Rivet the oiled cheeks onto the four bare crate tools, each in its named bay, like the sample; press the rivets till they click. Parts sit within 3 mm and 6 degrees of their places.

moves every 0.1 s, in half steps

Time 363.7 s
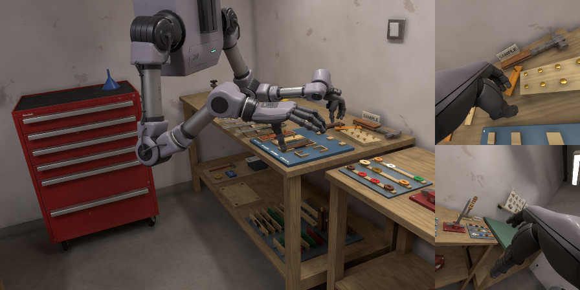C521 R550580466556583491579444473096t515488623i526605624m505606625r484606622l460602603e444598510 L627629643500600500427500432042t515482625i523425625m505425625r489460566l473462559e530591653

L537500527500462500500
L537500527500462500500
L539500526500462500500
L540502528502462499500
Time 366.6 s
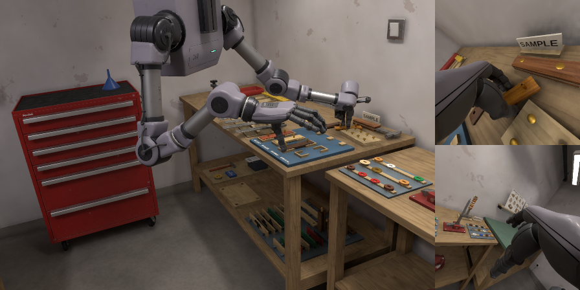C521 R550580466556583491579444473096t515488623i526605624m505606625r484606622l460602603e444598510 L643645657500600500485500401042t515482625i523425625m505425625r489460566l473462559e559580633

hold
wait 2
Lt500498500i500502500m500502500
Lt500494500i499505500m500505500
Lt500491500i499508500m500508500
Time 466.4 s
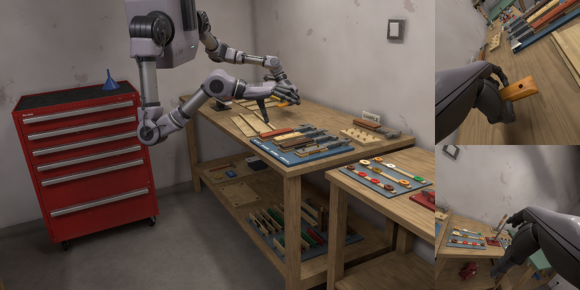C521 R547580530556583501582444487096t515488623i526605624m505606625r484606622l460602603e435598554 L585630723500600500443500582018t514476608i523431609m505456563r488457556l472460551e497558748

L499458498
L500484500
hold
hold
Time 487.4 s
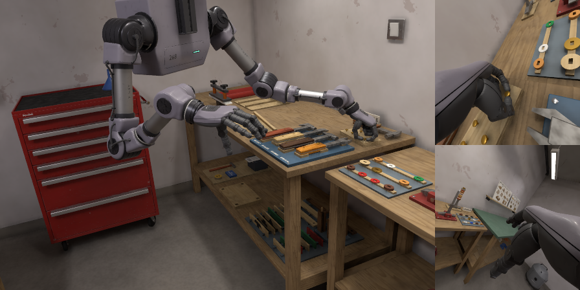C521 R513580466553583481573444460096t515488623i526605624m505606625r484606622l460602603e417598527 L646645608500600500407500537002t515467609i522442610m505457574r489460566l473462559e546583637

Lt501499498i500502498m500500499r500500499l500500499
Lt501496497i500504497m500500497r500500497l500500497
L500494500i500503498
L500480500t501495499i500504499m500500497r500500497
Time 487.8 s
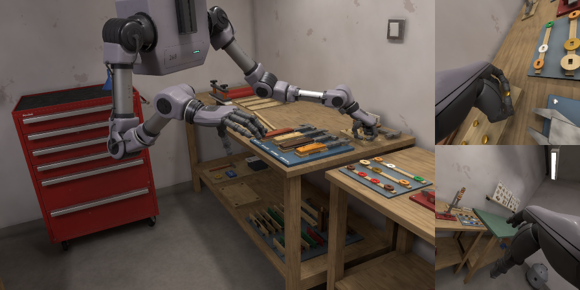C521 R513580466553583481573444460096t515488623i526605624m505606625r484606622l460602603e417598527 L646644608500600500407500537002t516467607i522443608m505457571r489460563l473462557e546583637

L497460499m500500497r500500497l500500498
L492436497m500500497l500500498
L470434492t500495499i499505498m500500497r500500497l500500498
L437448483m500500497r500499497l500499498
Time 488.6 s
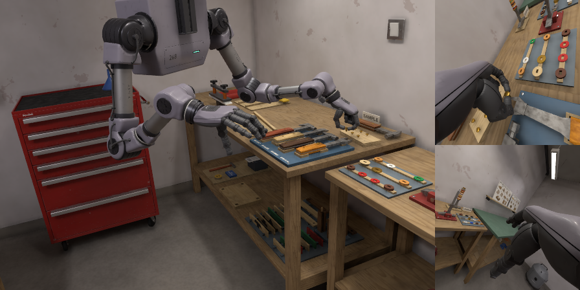C521 R513580466553583482573444460096t515488623i526605624m505606625r484606622l460602603e417598527 L622629601501600500407501537001t515466608i522444609m505457564r488459557l473461552e530590649

L397502469
L395504470
L400502470
L400502470
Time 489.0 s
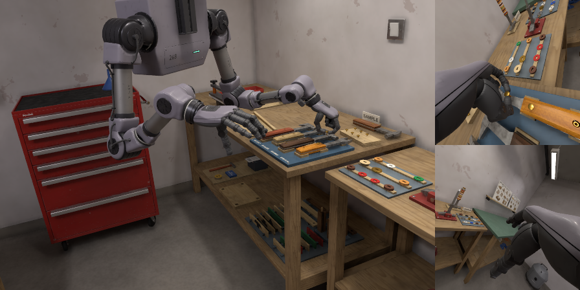C521 R513580466553583481573444460096t515488623i526605624m505606625r484606622l460602603e417598527 L600629595501600500407501537001t515466608i522444609m505456563r488458556l472461551e513596647

L397502469
L400506470
L413510474
L438516480
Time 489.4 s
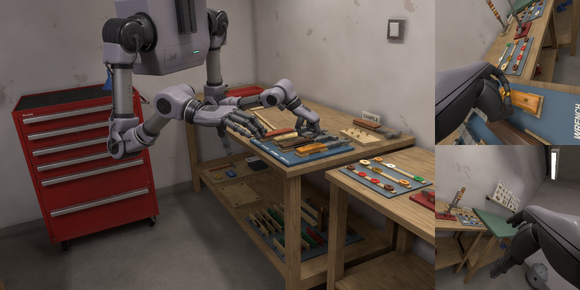C521 R513580466553583481573444460096t515488623i526605624m505606625r484606622l460602603e417598527 L581630589501600500407500537001t515466608i522444609m505456563r488458556l472461551e491600638

L464516488
hold
hold
hold
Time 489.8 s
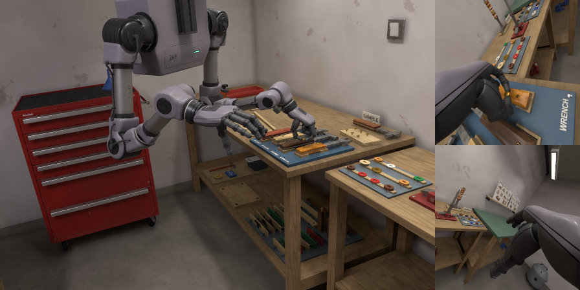C521 R513580466553583481573444460096t515488623i526605624m505606625r484606622l460602603e417598527 L578632588500600500407500537001t515466608i522444609m505456563r488458556l472461551e485599634

L500500500
hold
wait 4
L498512492
L498522486
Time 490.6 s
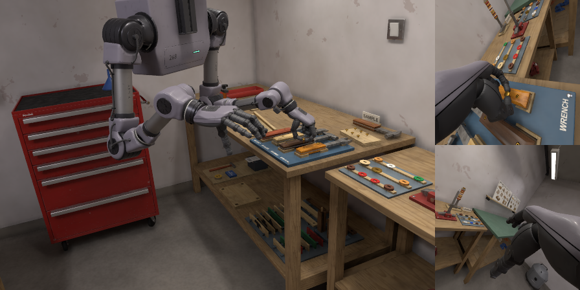C521 R513580466553583481573444460096t515488623i526605624m505606625r484606622l460602603e417598527 L578633588500600500407500537001t515466608i522444609m505456563r488458556l472461551e485599634

L499522487
L500516496
L501512502
L498510501
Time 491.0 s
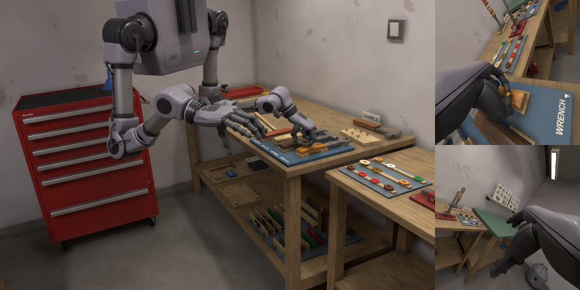C521 R513580466553583481573444460096t515488623i526605624m505606625r484606622l460602603e417598527 L578637586500600500407500537001t515466608i522444609m505456563r488458556l472461551e484599632

L500506500
L500502500
hold
hold
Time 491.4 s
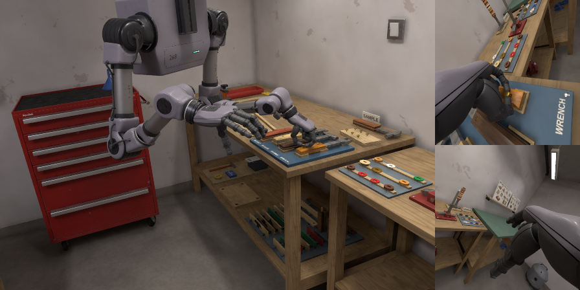C521 R513580466553583481573444460096t515488623i526605624m505606625r484606622l460602603e417598527 L578637586500600500407500537001t515466608i522444609m505456563r488458556l472461551e484599633

L500504500
L500506500
hold
L500502500
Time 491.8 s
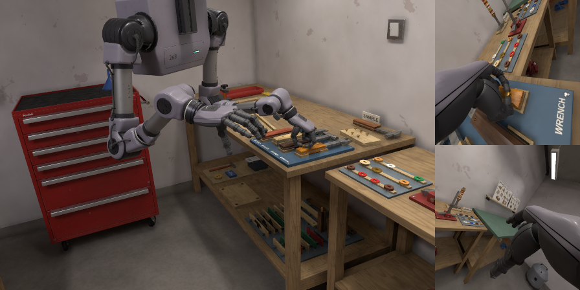C521 R513580466553583481573444460096t515488623i526605624m505606625r484606622l460602603e417598527 L577638586500600500407500537001t515466608i522444609m505456563r488458556l472461551e484599633

hold
hold
Lt502496498i500504498m500499499r500499500l500499500
Lt501499499i500501499m500499500
Lt500501500i500499500m500501500r500501500l500501500
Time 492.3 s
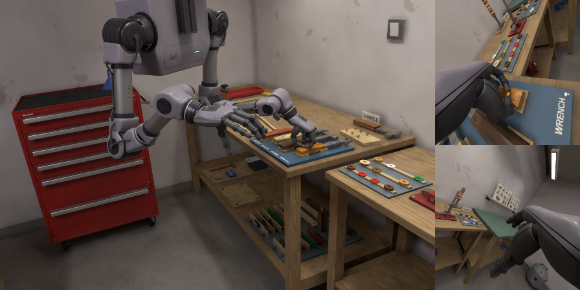C521 R513580466553583481573444460096t515488623i526605624m505606625r484606622l460602603e417598527 L577638586500600500407500537002t515466608i522444609m505455563r488457556l472460551e484599633

Lm500501501r500501500l500501500
Lt500501500i500499500
Lt500501500i500499500
Lt500503500i500497500
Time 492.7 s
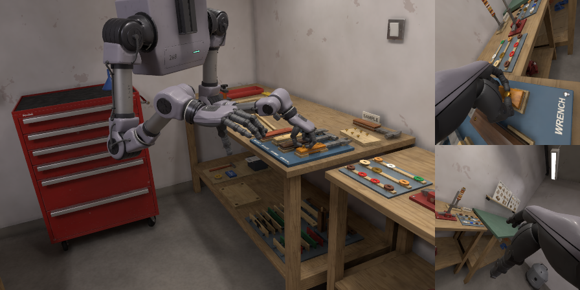C521 R513580466553583481573444460096t515488623i526605624m505606625r484606622l460602603e417598527 L577638586500600500407500537004t515468608i522442610m505456564r488458556l472461551e484599633

Lt500505500i501494500m500500503r500501503l500501502
Lt500504500m500500506r500501505l500501505
Lt500501500m500501507r500501507
L500496500t501499500m500500506r500501506l500501505
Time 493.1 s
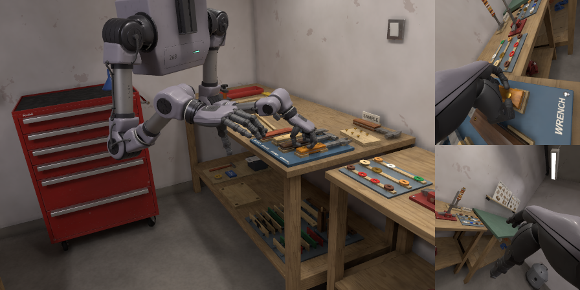C521 R513580466553583481573444460096t515488623i526605624m505606625r484606622l460602603e417598527 L577638586500600500407500537011t515472608i522436610m505457569r489459561l473462555e484599633

L509480505t501499500m500500504r500501505l500501504
L522466510m500500503
L554468526m500500502
L580482540
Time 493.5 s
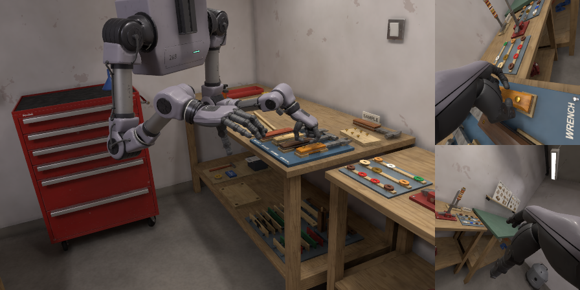C521 R513580466553583481573444460096t515488623i526605624m505606625r484606622l460602603e417598527 L582634588500600500407500537010t516471608i522436610m505457574r489460566l473463559e491600637

L598490549
L597496547
L594498544
L596500545
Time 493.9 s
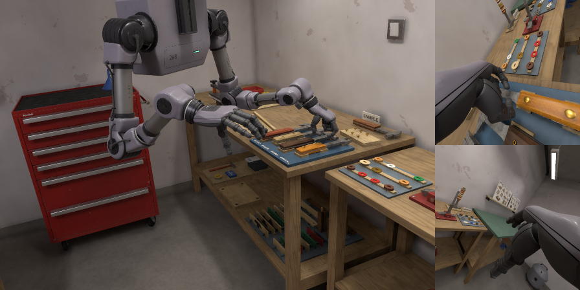C521 R513580466553583481573444460096t515488623i526605624m505606625r484606622l460602603e417598527 L603632598500600500407500537010t516471608i522436610m505457574r489460566l473463559e512596651

L600500548
L596498545
L596498545
L597500547
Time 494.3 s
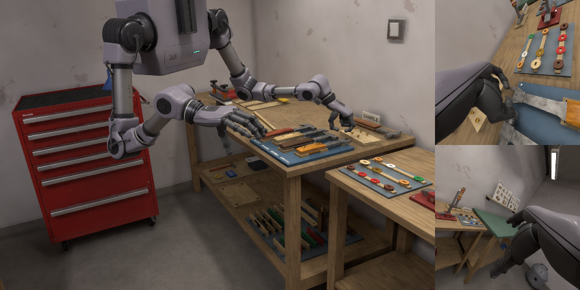C521 R513580466553583481573444460096t515488623i526605624m505606625r484606622l460602603e417598527 L623632608499600500407500537010t516471608i522436610m505457574r489460566l473463559e530588656

L596500545
L597500547
L596504545
L588512543
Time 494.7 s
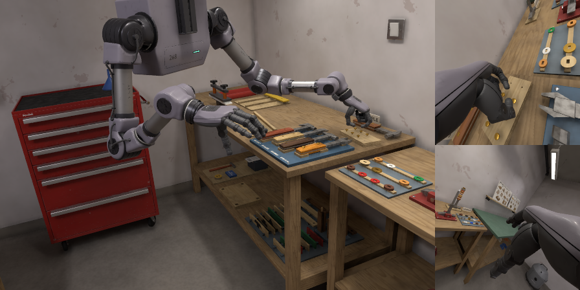C521 R513580466553583481573444460096t515488623i526605624m505606625r484606622l460602603e417598527 L644633618499600500407500537010t516471608i522436610m505457574r489460566l473463559e544581652

L567522530
L542528518
L517522508
hold
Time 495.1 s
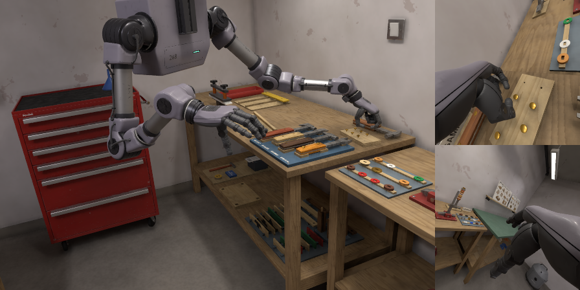C521 R513580466553583481573444460096t515488623i526605624m505606625r484606622l460602603e417598527 L654637622500600500407500537010t516471608i522436610m505457574r489460566l473463559e553577645

L500502500
hold
hold
hold
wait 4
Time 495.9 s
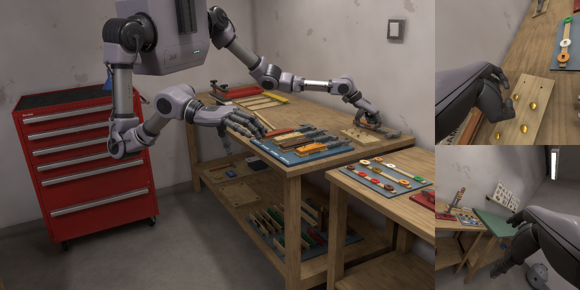C521 R513580466553583481573444460096t515488623i526605624m505606625r484606622l460602603e417598527 L654637622500600500407500537010t516471608i522436610m505457574r489460566l473463559e553577645

L500510496
L501520493
L501528493
L500528496
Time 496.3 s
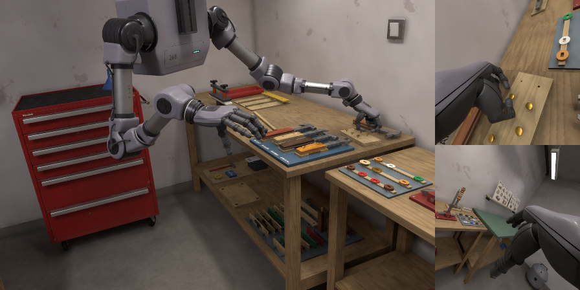C521 R513580466553583481573444460096t515488623i526605624m505606625r484606622l460602603e417598527 L654642621500600500407500537010t516471608i522436610m505457574r489460566l473463559e553577642

L500524500
L500520500
L500512500
hold
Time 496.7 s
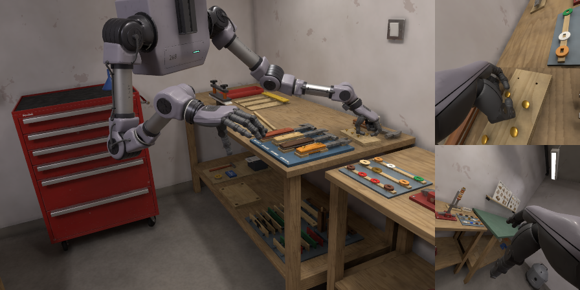C521 R513580466553583481573444460096t515488623i526605624m505606625r484606622l460602603e417598527 L654645621500600500407500537010t516471608i522436610m505457574r489460566l473463559e554576639

hold
L500500500t500499500i500502500
Lt500495500i500505500
hold
L500500500i500505500
Lt500498500i500505500
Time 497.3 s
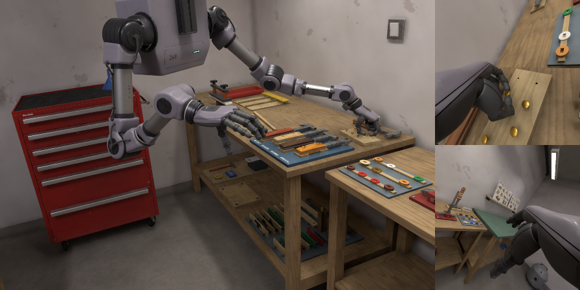C521 R513580466553583481573444460096t515488623i526605624m505606625r484606622l460602603e417598527 L654645621500600500407500537003t516467608i522441610m505457574r489460566l473463559e554576639

Lt500503500i500502500
Lt500500499i500502498m500500499
Lt501496498i500503497m500500497r500500497l500500498
L500498500t501496498
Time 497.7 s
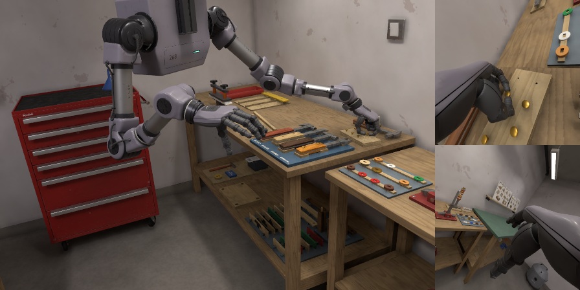C521 R513580466553583481573444460096t515488623i526605624m505606625r484606622l460602603e417598527 L654645621500600500407500537002t516467608i522443608m505456572r489460564l473463558e554576639

L500486500t501495499i500504499m500500497r500500497l500500497
L498468501t500496499m500500497r500500497
L488442499m500500497l500500498
L472428497t501495498i500505498m500500497r500500497l500500498
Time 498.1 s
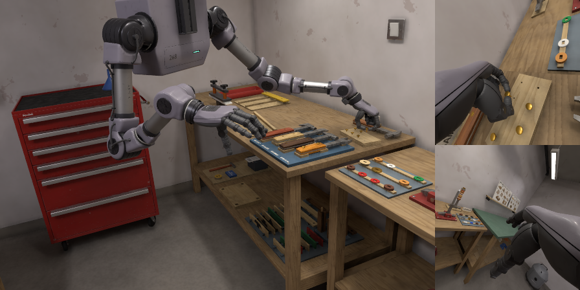C521 R513580466553583481573444460096t515488623i526605624m505606625r484606622l460602603e417598527 L653636621500600500407500537002t515467608i522444609m505456569r489460561l473463556e552577644

L438438494t501495498m500500497r500499497l500500498
L406464489
L387486485m500500497r500499498l500499498
L387496485
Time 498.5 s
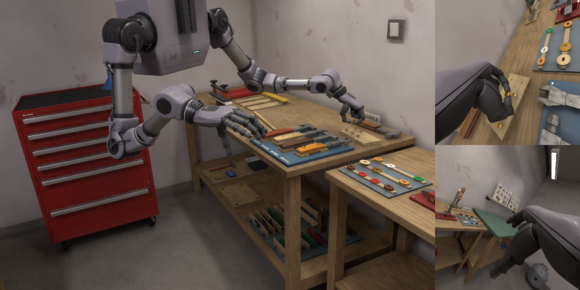C521 R513580466553583482573444460096t515488623i526605624m505606625r484606622l460602603e417598526 L633629619501600501407501537001t515466608i522444609m505456565r488459558l473462553e539582660

L385500485
L388502486m500499498r500499499l500499499
L386502487
L385504485
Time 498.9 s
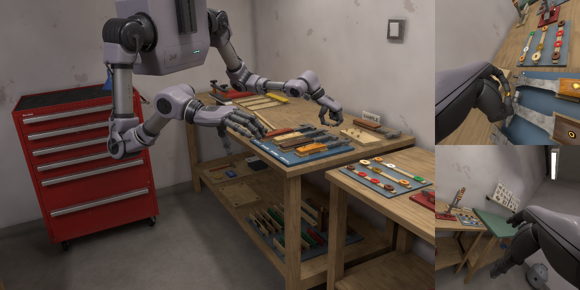C521 R513580466553583482573444460096t515488623i526605624m505606625r484606622l460602603e417598526 L613629616501600501407501537002t515466608i522444609m505456563r488458557l473461552e523583673

L387506485r500499499l500499499
L389508485
L413514490
L439518493
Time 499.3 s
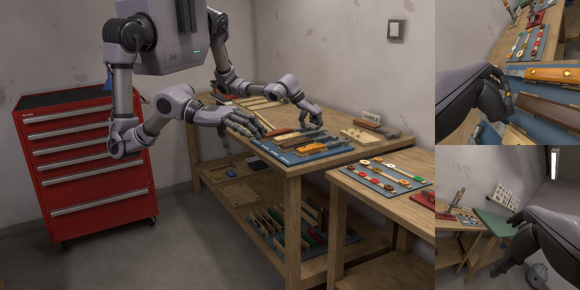C521 R513580466553583482573444460096t515488623i526605624m505606625r484606622l460602603e417598527 L590631613501600500407500537002t515466608i522444609m505455563r488457556l472460551e506586676

L470514497
hold
hold
hold
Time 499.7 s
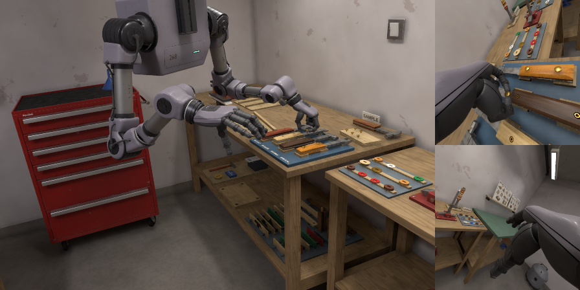C521 R513580466553583481573444460096t515488623i526605624m505606625r484606622l460602603e417598527 L587632613500600500407500537002t515466608i522444609m505455563r488457556l472460551e502587675

hold
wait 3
L500512491
L500522485
L498524486
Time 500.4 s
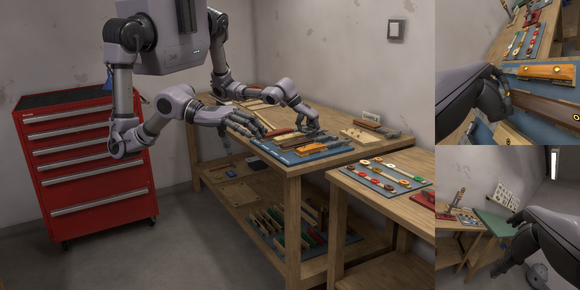C521 R513580466553583481573444460096t515488623i526605624m505606625r484606622l460602603e417598527 L587634611500600500407500537002t515466608i522444609m505455563r488457556l472460551e501589671

L500516496
L500512500
L500510500
hold
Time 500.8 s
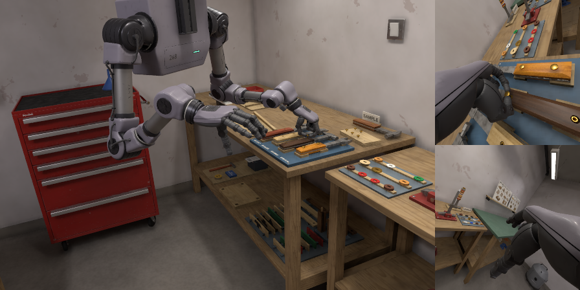C521 R513580466553583481573444460096t515488623i526605624m505606625r484606622l460602603e417598527 L587637611500600500407500537002t515466608i522444609m505455563r488457556l472460551e499590669

hold
hold
L498504501
L498506501
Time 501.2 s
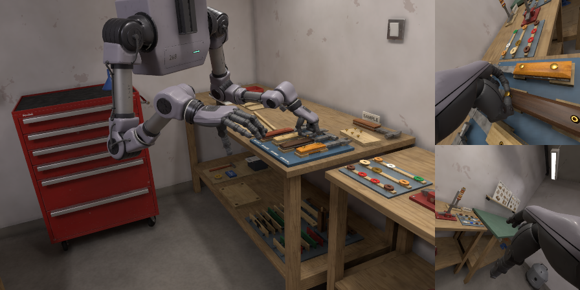C521 R513580466553583481573444460096t515488623i526605624m505606625r484606622l460602603e417598527 L587638611500600500407500537002t515466608i522444609m505455563r488457556l472460551e499590669

hold
hold
hold
Lt501498499i500503499
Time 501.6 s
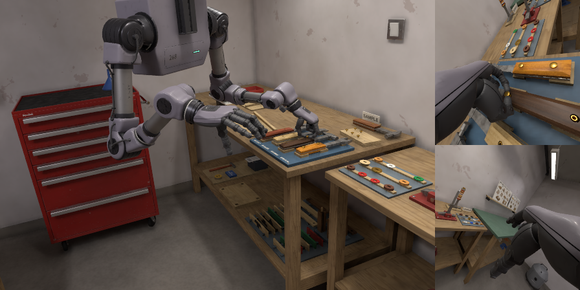C521 R513580466553583481573444460096t515488623i526605624m505606625r484606622l460602603e417598527 L587638611500600500407500537002t515466608i522444609m505455563r488457556l472460551e499590669

Lt500499500i500501500
Lt500501500i500499500
hold
Lt500501499i500499499
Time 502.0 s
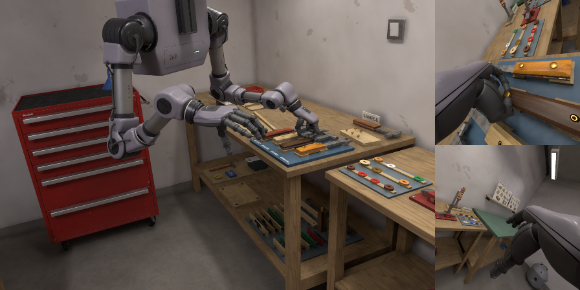C521 R513580466553583481573444460096t515488623i526605624m505606625r484606622l460602603e417598527 L587638611500600500407500537004t515468608i522443610m505455563r488457556l472460551e499590669

Lt500501500i500499500
Lt500505500i500494500m500500501
Li501494500m500501505r500502505l500501504
Lt501503500m500500506r500501505l501502505
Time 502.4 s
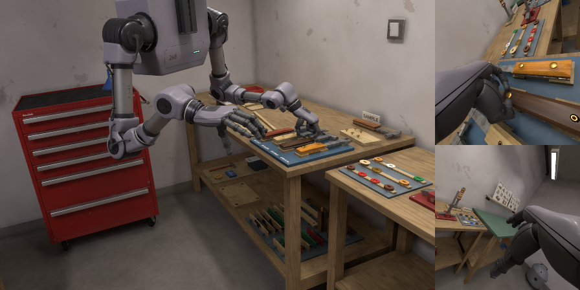C521 R513580466553583481573444460096t515488623i526605624m505606625r484606622l460602603e417598527 L587638611500600500407500537011t515472608i522437609m505456566r488459558l473461553e499590669

Lt501500500m500500506r500500506l501502506
L504490500m500500506r500501505l500501504
L512474501t500499500m500501505r500501505l500500503
L536466505r500501503l500500502
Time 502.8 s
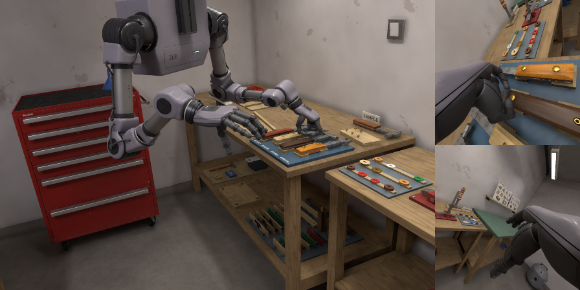C521 R513580466553583481573444460096t515488623i526605624m505606625r484606622l460602603e417598527 L589635611500600500407500537010t516472608i522436609m505457573r489460565l473462559e501590670

L567474511
L591486515m500500501
L600494515r500500501
L601498517
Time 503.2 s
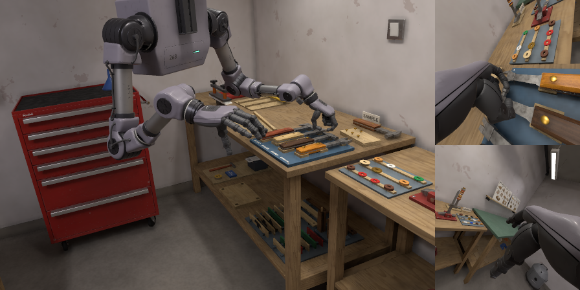C521 R513580466553583481573444460096t515488623i526605624m505606625r484606622l460602603e417598527 L607632614500600500407500537010t516471608i522436609m505457574r489460566l473463559e516586671

L598498516
L601498517
L598500516
L600504515
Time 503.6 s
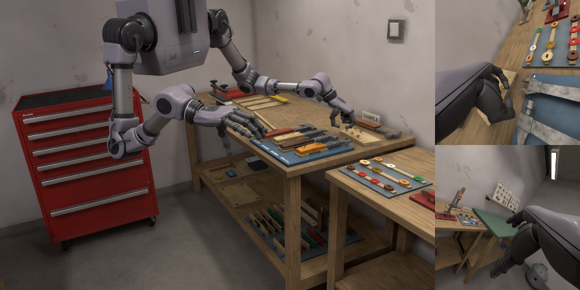C521 R513580466553583481573444460096t515488623i526605624m505606625r484606622l460602603e417598527 L628632617500600500407500537010t516471608i522436609m505457574r489460566l473463559e531584665

L598508516
L581516513
L554526508
L528526503
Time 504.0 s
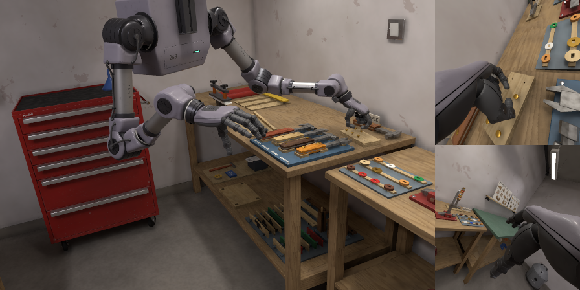C521 R513580466553583481573444460096t515488623i526605624m505606625r484606622l460602603e417598527 L643636620499600500407500537010t515471608i522436609m505457574r489460566l473463559e543582654

hold
L500504500
hold
hold
hold
